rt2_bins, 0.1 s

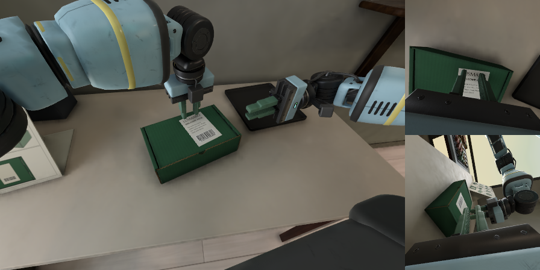R 493 -234 138, 0 99 -14, -1 14 99, 14. L 585 -92 99, 14 2 -99, 19 -98 1, 28. Base. Head -17 48. Camera 234 -23 395, 64 -20 -74, -29 -96 0

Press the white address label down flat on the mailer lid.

0 128 128 128 128 128 128 223 122 126 126 128 128 128 190 128 128 128 128 128
